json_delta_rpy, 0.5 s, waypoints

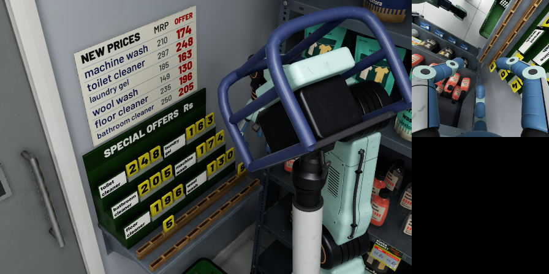R 309 -122 1146, -1 0 -100, 100 -1 -1, 60, tips 0 -38 146, 33 19 147, -33 19 147. Base. Camera -254 697 1954, 54 -56 -63, -73 -69 0

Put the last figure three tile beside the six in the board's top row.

{"done": true}
